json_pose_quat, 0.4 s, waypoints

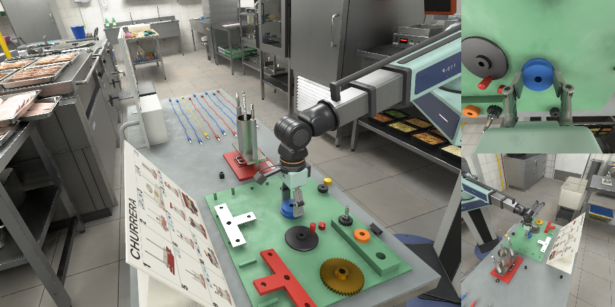R 554 330 36, 0 0 -100, 52 -85 0, 53. Base. Camera 543 965 568, 23 -84 -49, -97 -21 -9
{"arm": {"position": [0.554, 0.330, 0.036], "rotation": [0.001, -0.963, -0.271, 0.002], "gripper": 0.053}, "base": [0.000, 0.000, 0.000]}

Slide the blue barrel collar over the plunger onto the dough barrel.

{"arm": {"position": [0.554, 0.330, 0.051], "rotation": [0.000, -0.963, -0.271, 0.002], "gripper": 0.044}}
